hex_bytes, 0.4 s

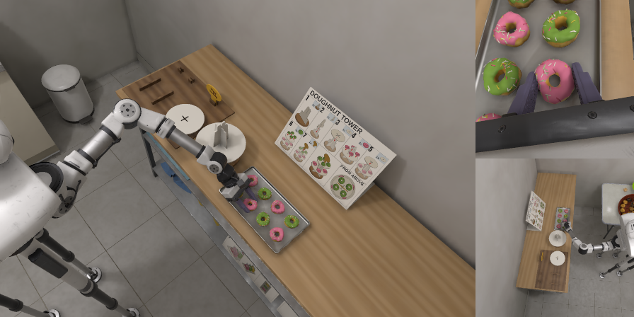R 120 1227 582, 61 67 -42, -57 0 -82, 47. Base. Camera 1247, 5 84 54, 100 -6 0

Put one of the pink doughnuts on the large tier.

8F87B26C9800800800939800800800
